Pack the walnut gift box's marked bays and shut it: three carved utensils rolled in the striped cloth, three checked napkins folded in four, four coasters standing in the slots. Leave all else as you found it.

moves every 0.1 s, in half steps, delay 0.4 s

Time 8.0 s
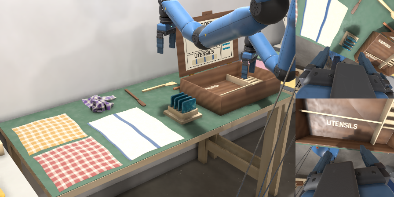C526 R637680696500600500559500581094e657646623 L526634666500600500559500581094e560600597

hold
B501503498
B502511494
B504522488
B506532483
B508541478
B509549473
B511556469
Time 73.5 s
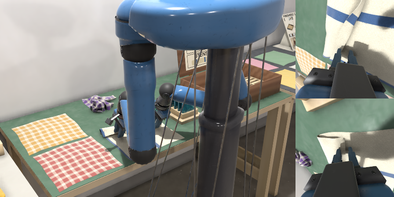C526 R511718634476591533553541425024e603671601 L468718613477592533553540425024e497679517

R500456500e497460501 L500456500e500460500
R500464500e500460500 L500464500e501460498
R500478500e500464500 L500478500e501462496
hold
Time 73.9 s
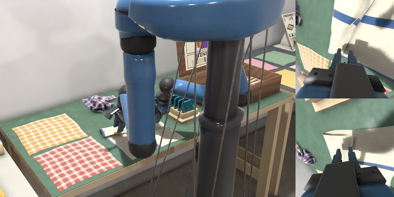C526 R511710634476591533553541425024e603665601 L468710613477591533553540425024e497672517

hold
L500498500
hold
hold
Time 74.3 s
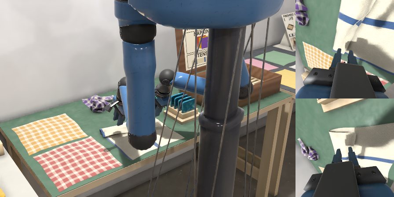C526 R511702634476591533553541425024e603656601 L468702613477591533553540425024e497663517

R504500495499500497500 L504500493
R508502488497500497503 L511502485497500497503
R515506478493500496500 L521506473493500496500
R525510468490500493505 L529510461490500493505
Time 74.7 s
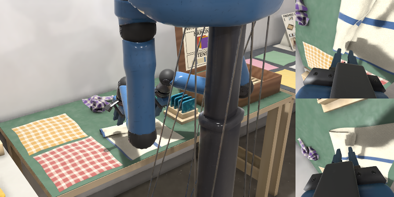C526 R511702634476591533553541425024e603655601 L468702613477592533553540425024e497663517

R531510459486500490500 L536512450486500490500
R533512454485500489500 L540514443485500489500
R533514454485500489500 L541514441485500489500
R536514452485500489504 L541514441485500489505
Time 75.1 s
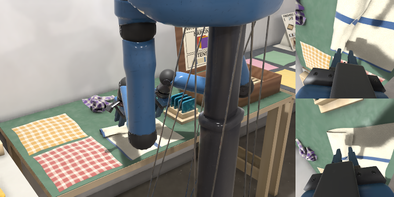C526 R513703631478593530554537424024e604655602 L471703610478593530554537424024e497662514

R536512452485500489500 L543514442485500489500
R533512454485500489500 L542512444485500489500
R530512457485500489500 L537510449486500490500
R526510464486500490503 L531510455488500490500
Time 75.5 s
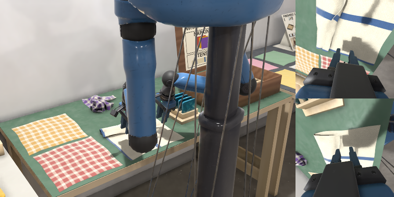C526 R519706622486597520556525421029e608654605 L479706598486597520556525421029e498661508

R518506474492500493500 L522508469492500493500
R511504485495500496500 L514504481493500496503
R506502494 L507500492
R503500499498500499500
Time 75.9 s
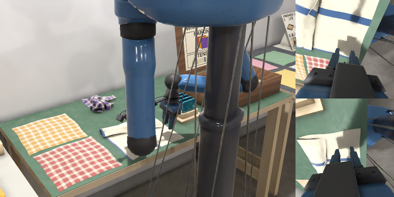C526 R527709611494599509557511419033e610652609 L488708585493599509557512419034e497659501

L500500500
hold
hold
hold
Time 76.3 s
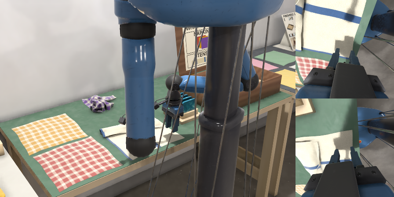C526 R530710608497600505558506419036e611652611 L491710581497600505558506419035e496659498

R500502500 L500502500
R500506500 L500506500
R501514498498500499500 L503514499498500499500
R501518496497500497500 L503520497497500497500
R503522497497500497500 L504522495
